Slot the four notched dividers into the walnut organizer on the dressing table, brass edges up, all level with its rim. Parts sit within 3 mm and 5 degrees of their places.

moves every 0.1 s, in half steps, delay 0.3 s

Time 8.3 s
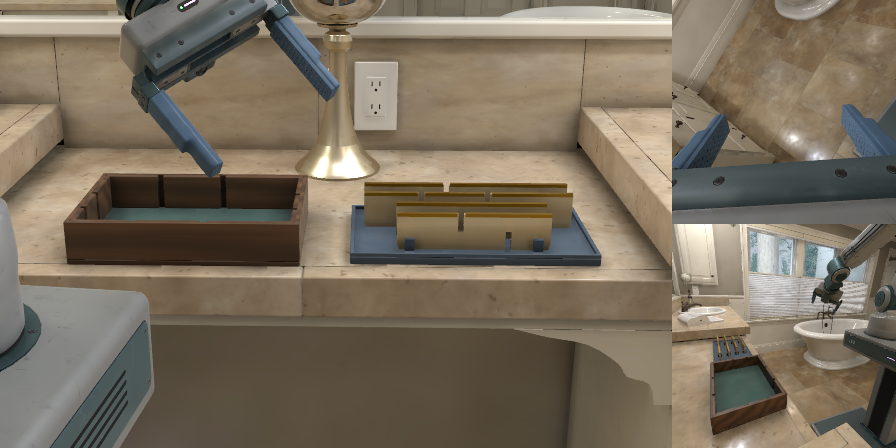C519 R488548454564567461426538444110e384457449

hold
B505500500
B517500500
B533500500
B547500500
B556500500
B558500500
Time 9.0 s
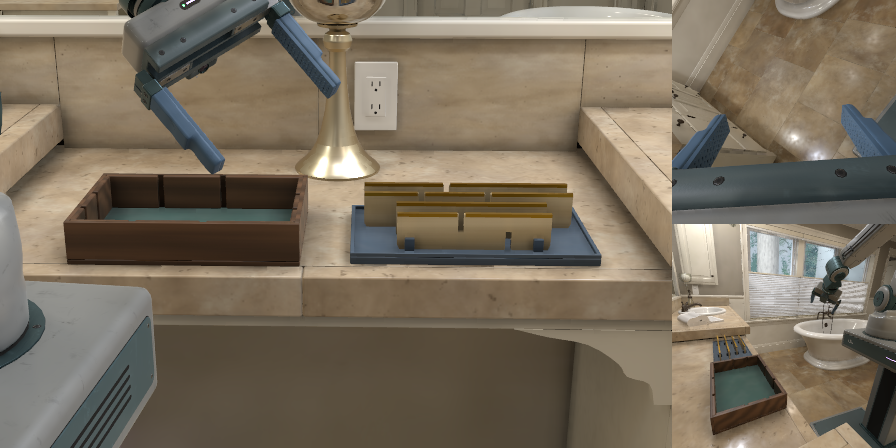C519 R489548460564567461426538444110e385457456

B555500500
B545500500
B531500500
B515500500
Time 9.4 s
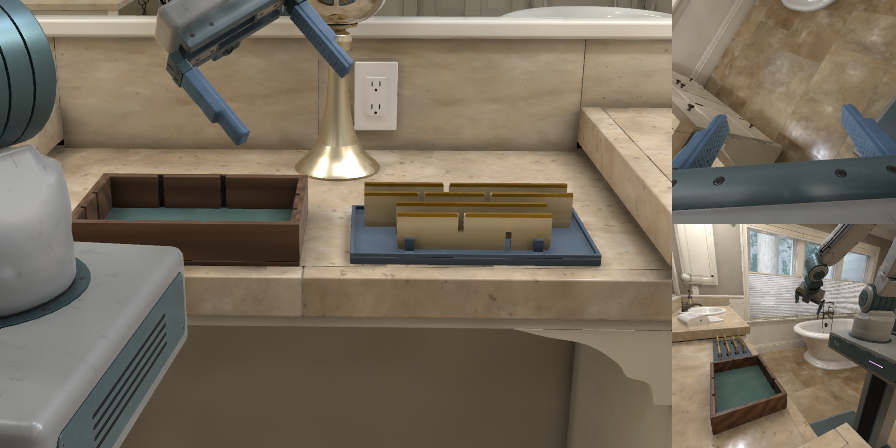C519 R492548483564567461426538444110e389457478

hold
hold
hold
hold
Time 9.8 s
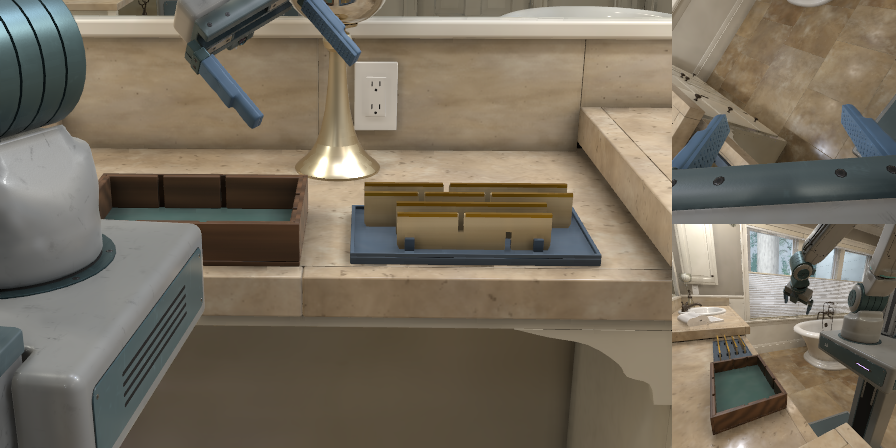C519 R493548492564567461426538444110e390457487

hold
hold
R510506515498496501500
R521512532498490504500
R537518555494482506500
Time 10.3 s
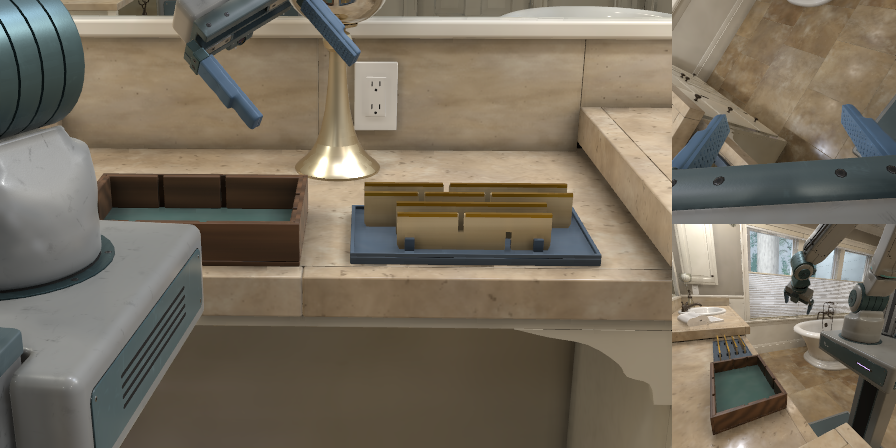C519 R493548491564567461426538444110e390457486

R548524569494476509500
R555530581494472509500
R558532586494472509500
R559532588492470510500
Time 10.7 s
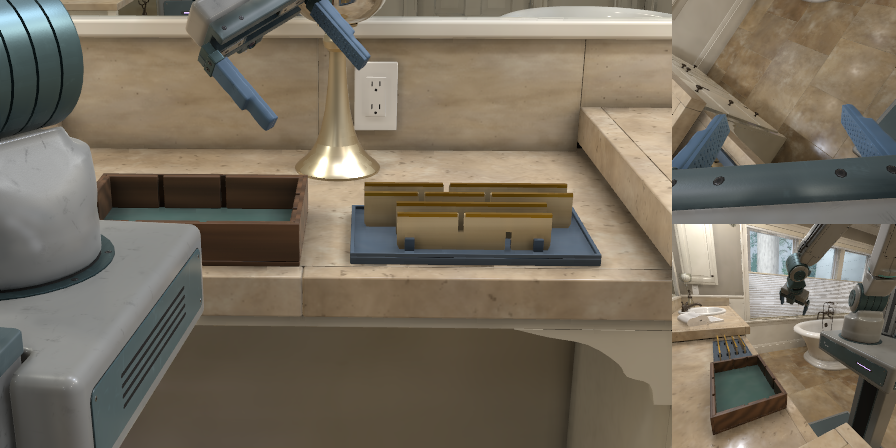C519 R498551499565568465430534437110e397458494

R560532590493470512500
R560532590493470512500
R560532590494470509481
R559532591491468508500
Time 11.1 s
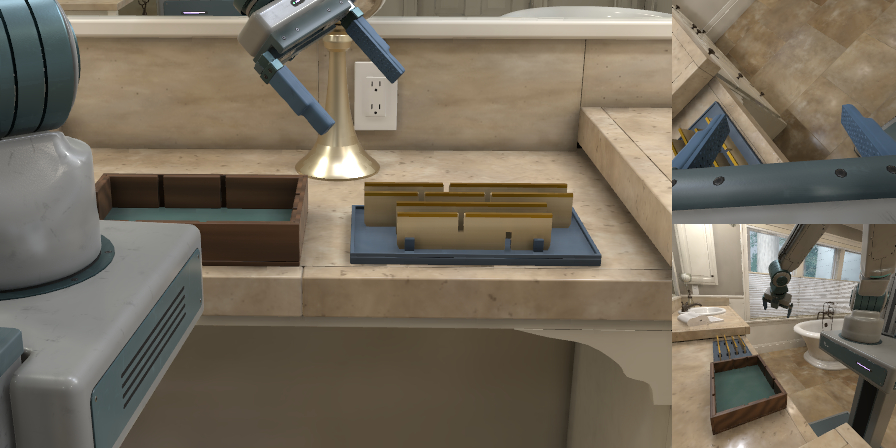C519 R510558517566571474443525422110e411460506

R559532591490470507464e555536550
R559530588490470507500e546548554
R559532588489470505481e540554553
R557530585489470505500e530564555
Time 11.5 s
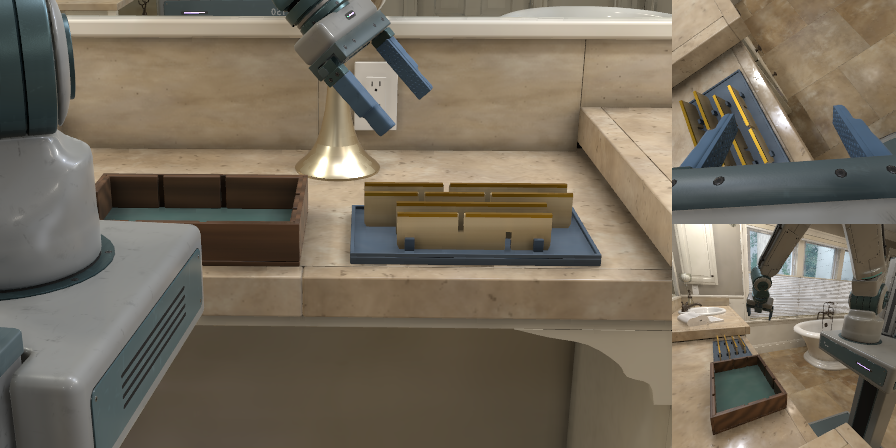C519 R522564535565574484459516410077e425465515

R556528580489472505484e509584564
R552526581491472504500e495602568
R549526580491474504492e494616567
R540522567493478504500e495610554
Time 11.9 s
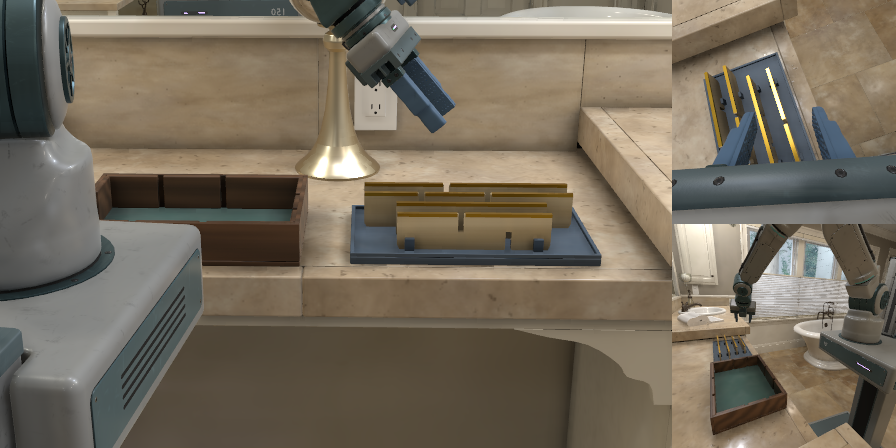C519 R534571552564576491477507403040e431479527

R529516550495482503500e497592538
R515506529498488501500e496554519
R505502511e498524508
Re498504501
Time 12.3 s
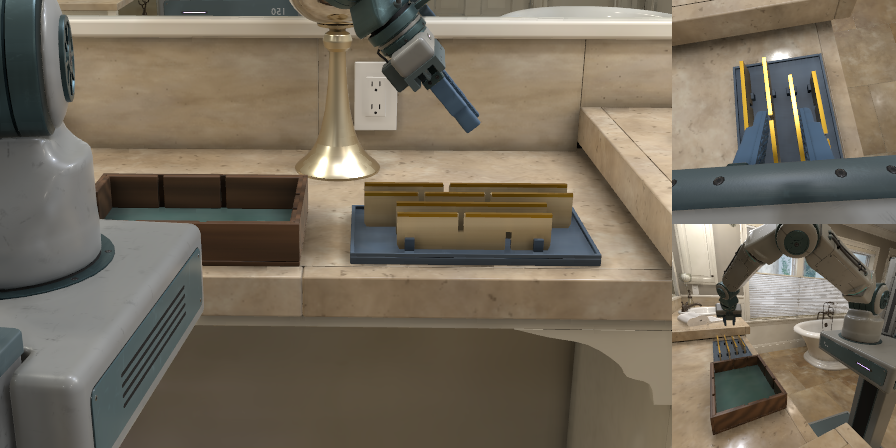C519 R544577567563578496493501400030e430501539

hold
R500500500
hold
hold
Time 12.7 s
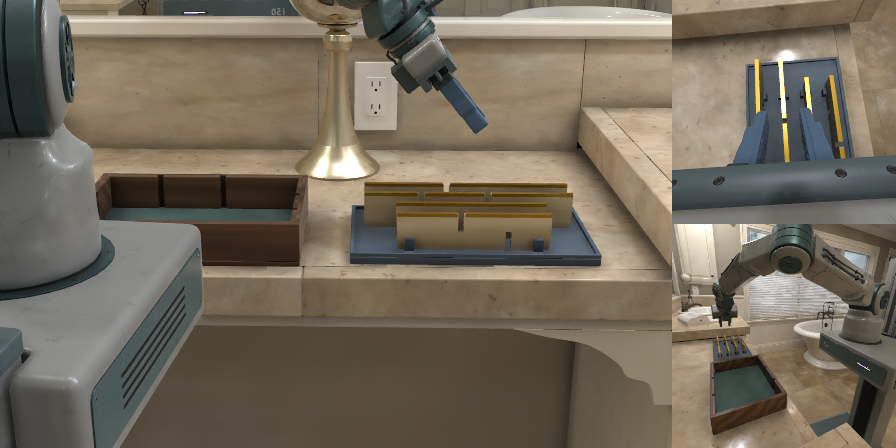C519 R545577569563578498497500400030e430504540

R498500501 B500500499
B500500498
R497500502 B500500496
R497500502500498500500 B500500494
R495500503 B500500492
R492500506 B500500491
R489500509500498500500 B500500490
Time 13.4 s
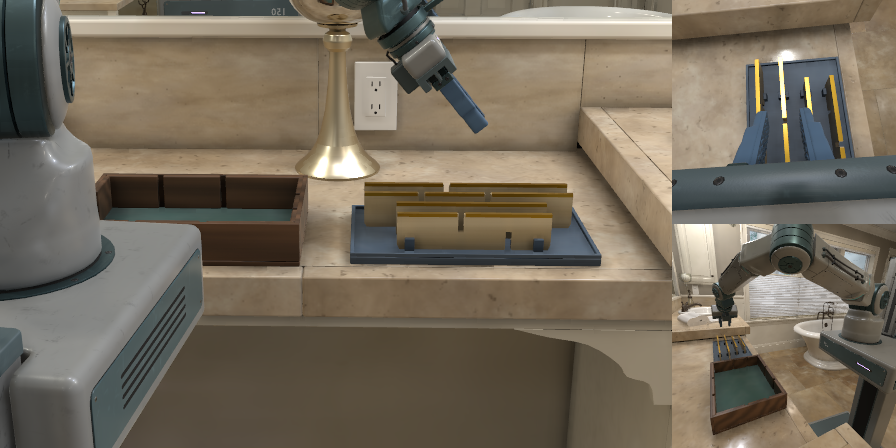C519 R545577569563578498496500400030e430504540

R486498512500496500500 B500500489
R483498514500496500500 B500500488
R481500518500496500500 B500500487
R477500520500496500500 B500500485
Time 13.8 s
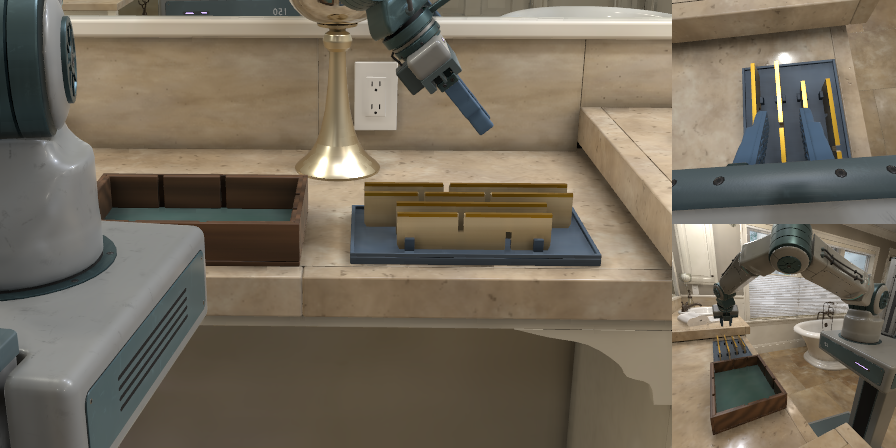C519 R547577568563578497495500400030e431504540

R477500520500496500500 B500500484
R476500521500494500500 B500500483
R472500523500494500500 B500500482
R469500526500494500500 B500500481
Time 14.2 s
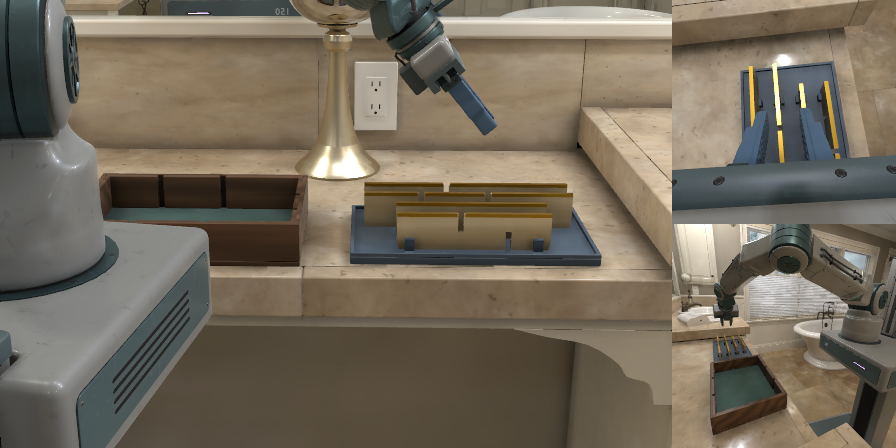C519 R548577567563578496494500400030e432504539

R468500528500492500500 B500500480
R467500529500492500500 B500500479
R465500531500492500500 B500500478
R463500532500492500500 B500500478
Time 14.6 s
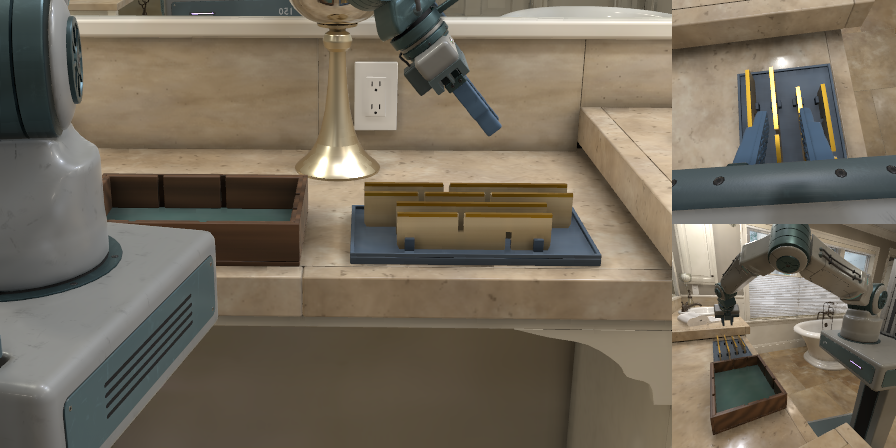C519 R549577566563578496493500400030e433503539

R462500533500492500500 B500500477
R458500535500492500500 B500500476
R460500537500492500500 B500500475
R458500538500490500500e466502499 B500500475
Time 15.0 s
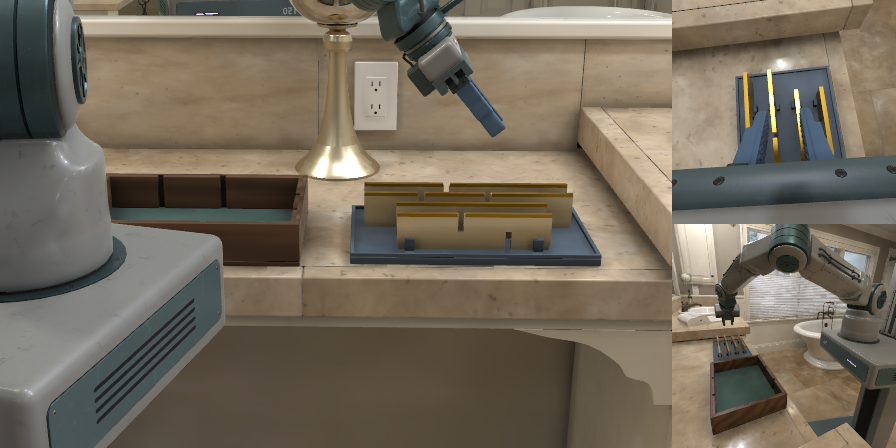C519 R550577565563578496493500400030e434503539

R456500539500490500500e466502499 B500500475
R455500540500490500500e466502499 B500500475
R455500540501490502500e466502499 B500500474
R456500539501490502500e466502499 B500500473
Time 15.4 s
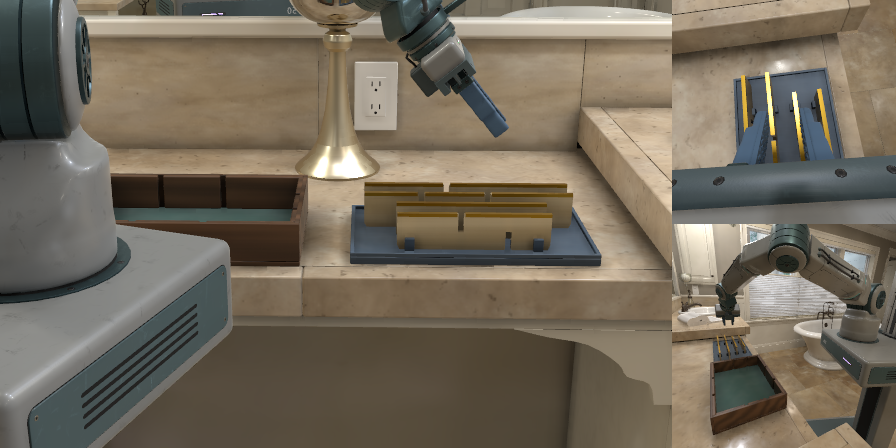C519 R551577564563578495493500400030e435503538

R455500540500490500500e464498497 B500500473
R453500541500490500500 B500500474
R451500542500490500500 B500500474
R451500542500490500500 B500500474
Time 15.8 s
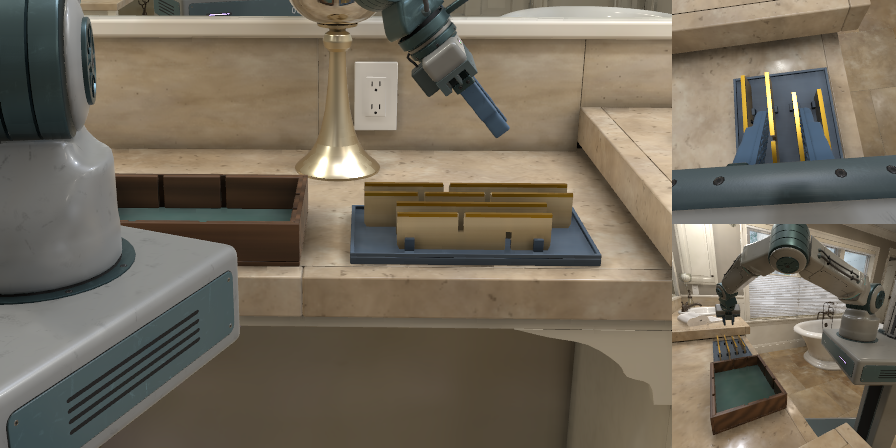C519 R551577564563578495492500400030e436503538

R453500541500490500500 B500500473
R455500540500490500500 B500500474
R455500540500490500500 B500500474
R454500543500490500500 B500500475
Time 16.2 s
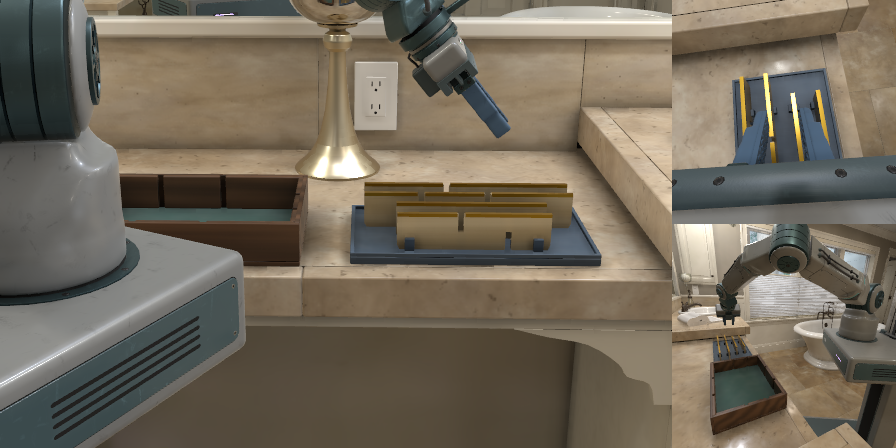C519 R551577564563578495492500400030e436503537

R454500543500488500500e463502498 B500500475
R453500541500488500500 B500500476
R456500539500490500500 B500500477
R456500539500492500500 B500500477
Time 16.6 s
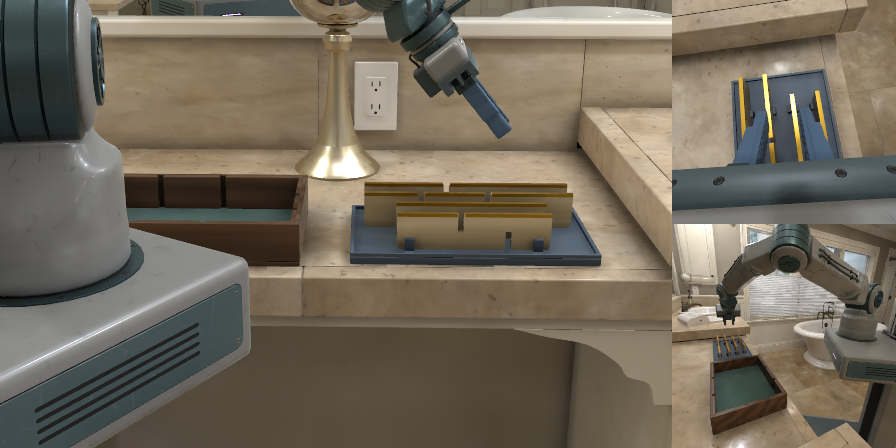C519 R551577564563578495492500400030e436503537

R458500538500492500500 B500500478
R458500535500490500500 B500500479
R460498534501490502500 B500500480
R462500533501492502500 B500500480
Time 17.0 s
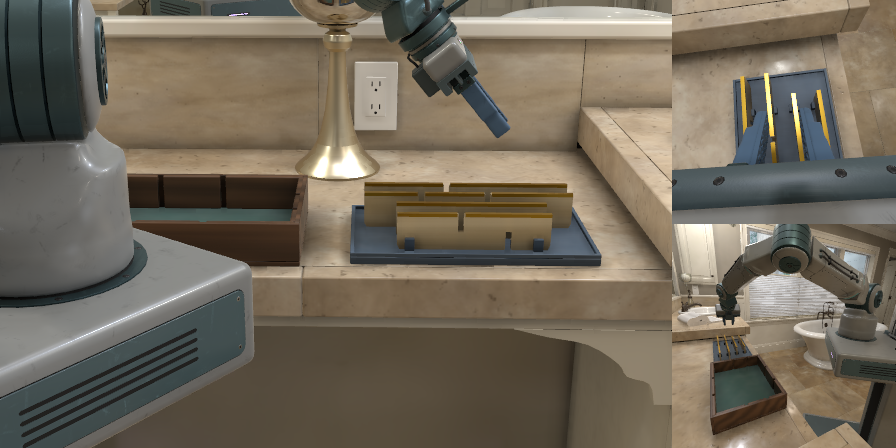C519 R551577564563578495492500400030e436503536

R465500533500492500500 B500500481
R466502532500492500500 B500500483
R465500531500492500500e471508500 B500500484
R467500529500494500500e471508500 B500500485
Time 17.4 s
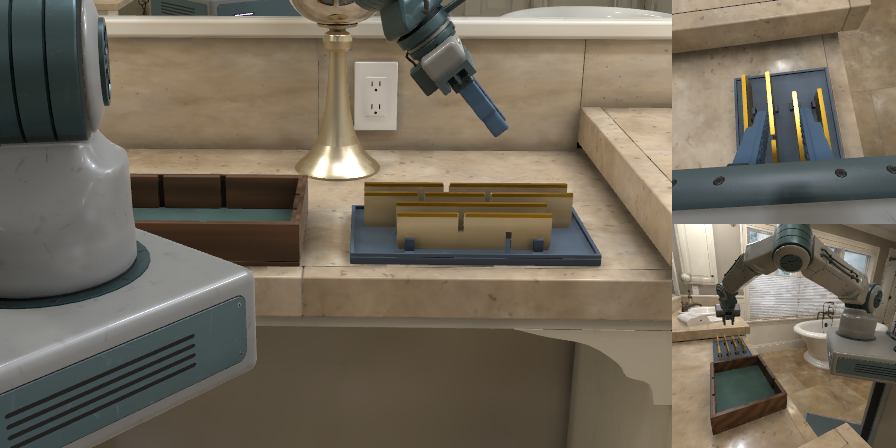C519 R550577564563578496492500400030e437502535

R469500526500494500500e476504500 B500500486
R473498525500494500500 B500500487
R476498521500494500500 B500500488
R477500520500494500500 B500500490
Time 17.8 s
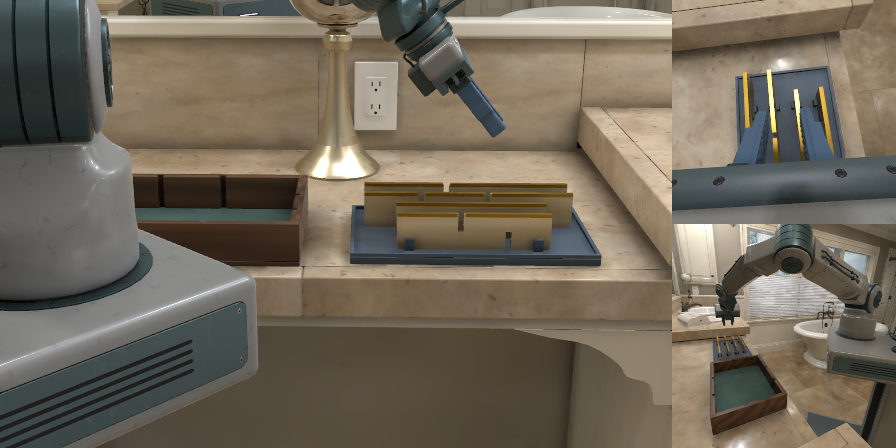C519 R549577565563578496493500400030e435503535

R479500519 B500500492
R481500518500496500500 B500500493
R483500514500496500500 B500500494
R488500511 B500500495
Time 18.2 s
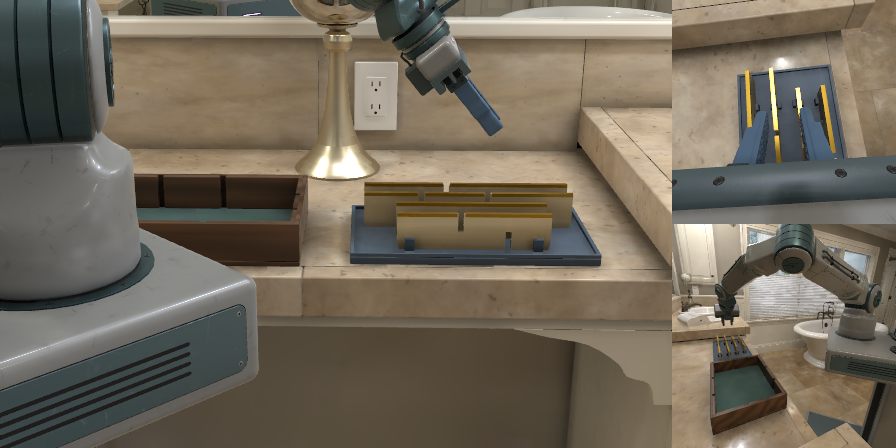C519 R549577566563578496494500400030e435503535

R489500509500498500500 B500500497
R491500508
R492500506500498500500
R493500504
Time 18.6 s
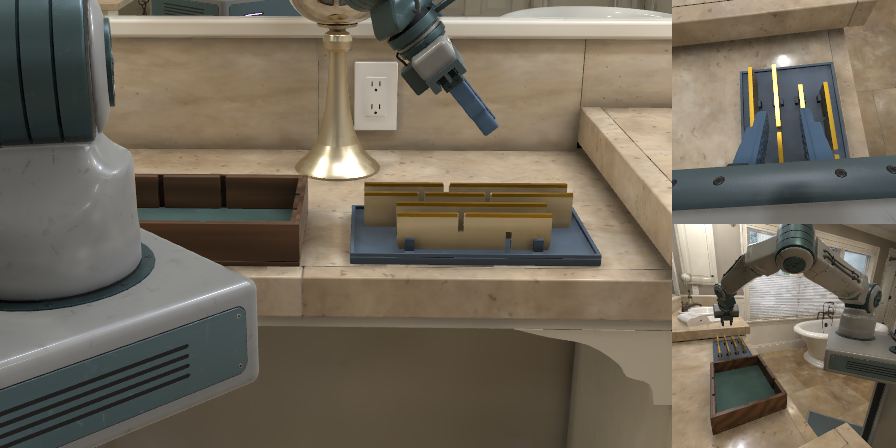C519 R548577567563578497494500400030e434503534

R495500503500498500500
hold
hold
R500500500
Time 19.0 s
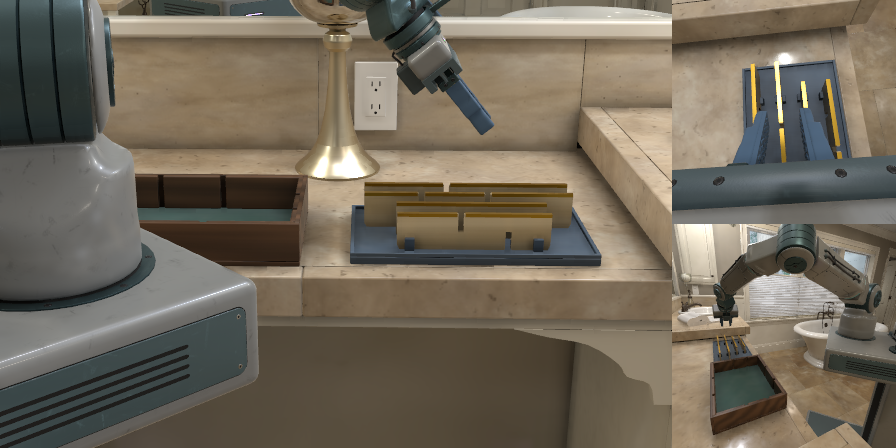C519 R546577568563578497495500400030e433503534

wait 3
R498518501
R498540504500500500497
R497568507
R497582507501498502496e517532510
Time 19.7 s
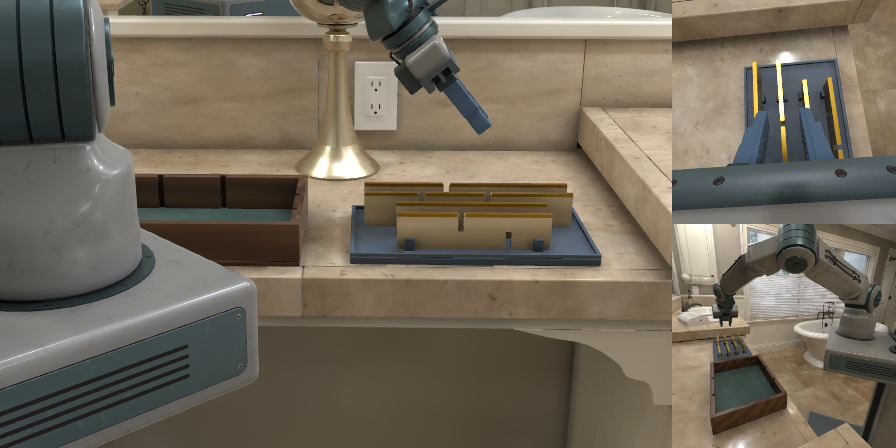C519 R546578569563578498496500400030e433503534

R496584505e518530509
R498574504500500500497e516532509
R498562501500500500500e511536509
R498550501
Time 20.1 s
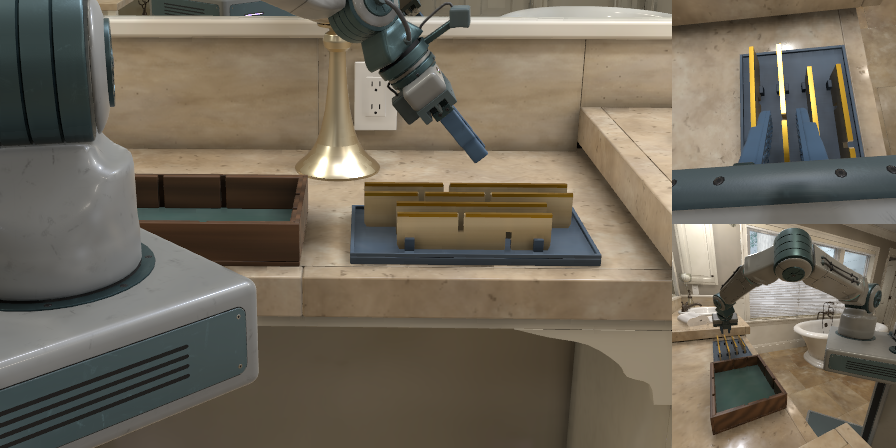C519 R545592570562578498497500400023e436510537

R500528500
R500510500
hold
R502500499500500500480
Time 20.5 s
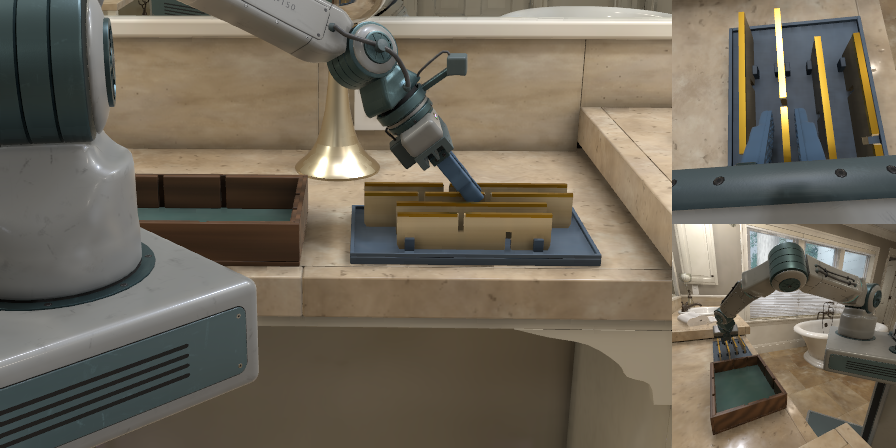C519 R545604570562578498497500400020e437517538

hold
R500500500
hold
hold
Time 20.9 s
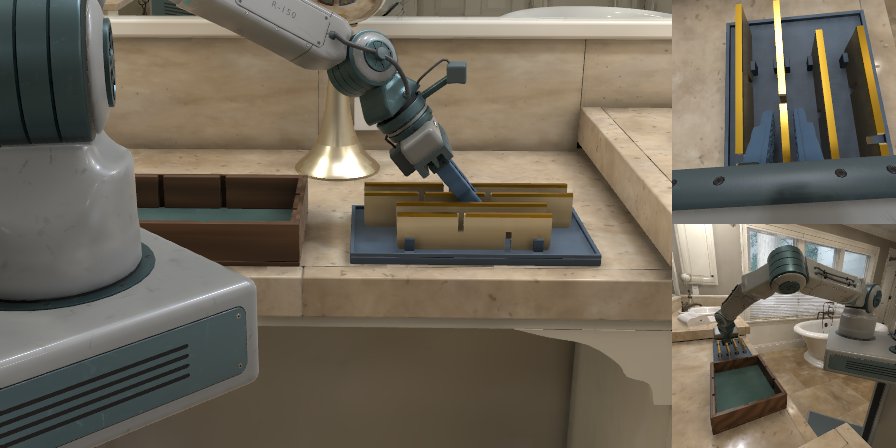C519 R545604570562578498497500400005e437517538

hold
R500482500
R500460500
R499430498
R493416497
R465422495
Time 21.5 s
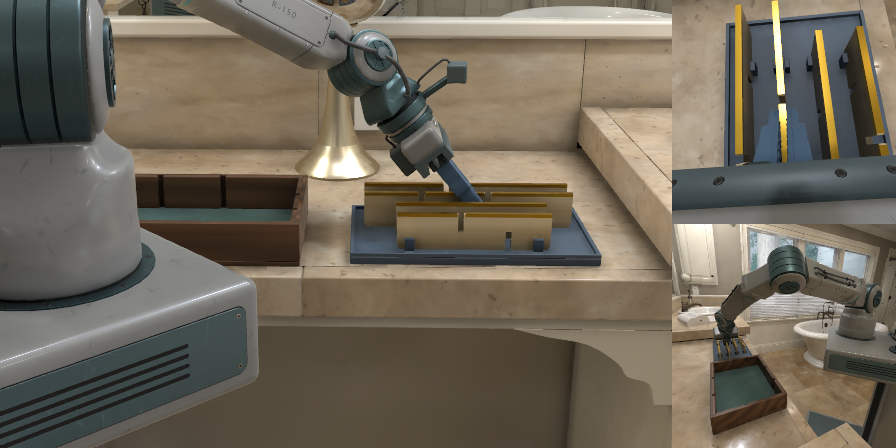C519 R545602570562578498496500400005e437514538

R433440490
R407466488
R396486485
R392500483e403496471
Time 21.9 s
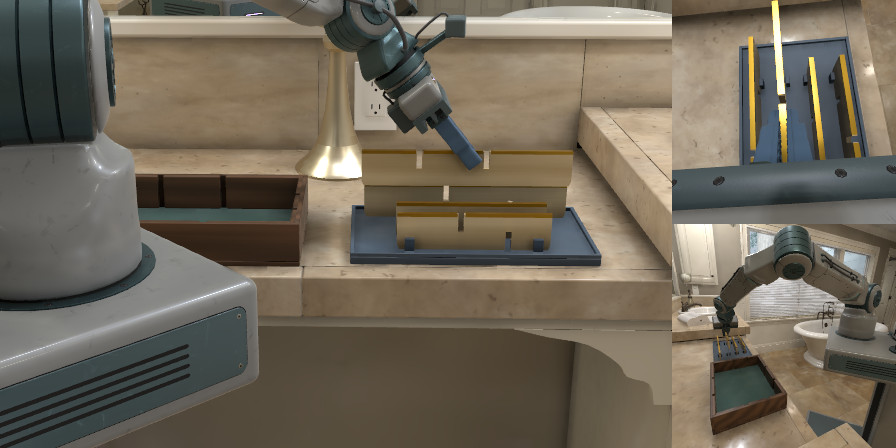C519 R540587569562578498497501400005e429503534

R391500484e403500466
R391500484e405504463
R392500486e409502458
R393502485e414506454
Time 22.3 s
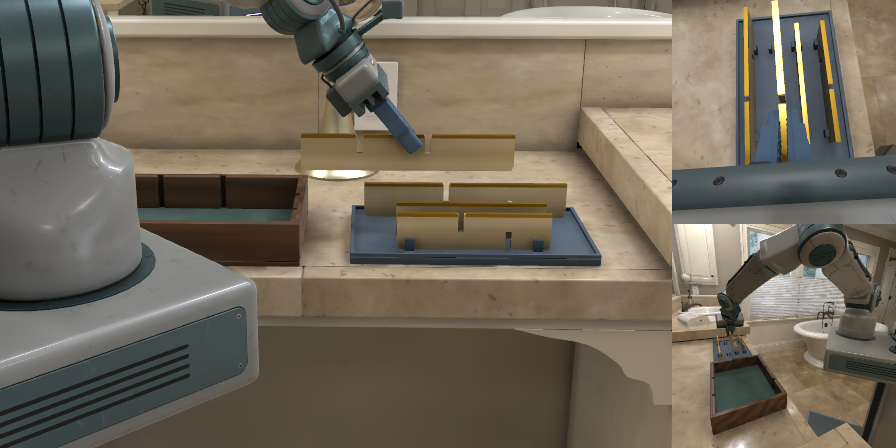C519 R519584566563578498497500400005e410501528

R391502484e415508449
R391504484e417510445
R391502484e422510441
R393504485e425514439
